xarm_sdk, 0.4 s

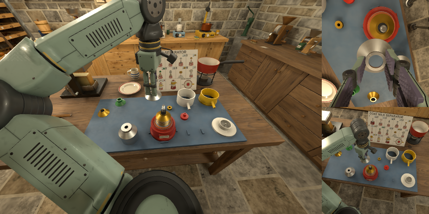R 600 -5 274, 1 0 -100, -94 33 -1, 33. Base. Head -5 45. Camera 237 -7 528, 70 -6 -71, -9 -100 0
arm.set_servo_cartesian([600.2, -5.1, 274.5, -179.6, 0.0, -109.1])
arm.set_gripper_position(235)
base.move(0.0, 0.0, 0.0)
head.move(-4.9, 45.0)

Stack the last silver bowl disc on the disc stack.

arm.set_servo_cartesian([569.5, -44.6, 257.4, -179.8, 0.2, -121.7])
arm.set_gripper_position(0)
